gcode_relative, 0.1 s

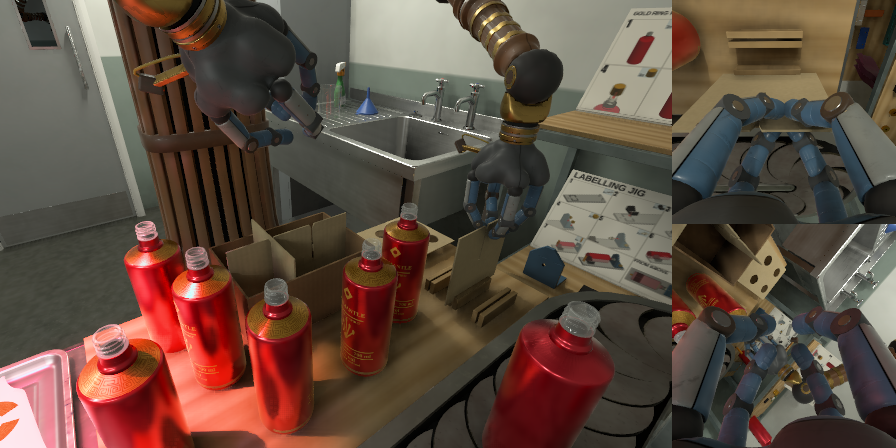R 570 -35 407, -36 69 -63, 2 68 74, 32, tips 0 -26 179, 26 0 179, 0 26 179, -26 0 179. L 686 336 172, 0 0 -100, -74 67 0, 5, tips 0 12 176, 11 1 176, -1 -12 176, -12 -1 176. Base. Camera 1022 -260 519, -73 48 -49, 54 84 1

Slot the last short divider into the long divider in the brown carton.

T1 G91 G1 X0.3 Y-0.6 Z0.1 A2.1 B2.5 C-2.3 S31.7
T2 G91 G1 X1.0 Y0.4 Z12.6 A0.0 B0.0 C0.0 S0.0
